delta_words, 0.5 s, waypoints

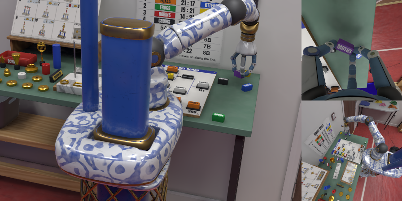R 430 702 1803, 1 100 0, 61 -1 -79, 32, tips 0 -48 147, 9 7 147, -9 8 146. Base. Camera 764, 2 43 90, 100 -4 0

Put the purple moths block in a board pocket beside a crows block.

R left 193 up 21 near 69 ccw 16 close 15t500510499i499495499m502494498 B500500500
